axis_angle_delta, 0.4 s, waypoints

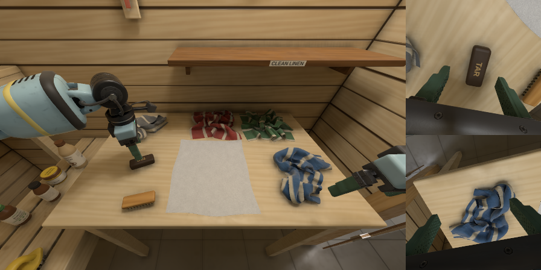R 364 -352 936, 18 -1 -98, 0 100 -1, 110. L 544 226 877, 0 -1 -100, -92 -38 0, 73. Base. Head 0 42. Camera 226 0 1224, 74 0 -67, 0 -100 0

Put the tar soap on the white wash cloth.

right position: 0.0 0.0 0.0
left position: -0.2 -0.1 -2.2; rotation: 0.04 -0.21 -0.98 0.1; gripper: 6.6
base: 0.0 0.0 0.0
head: -0.1 0.0
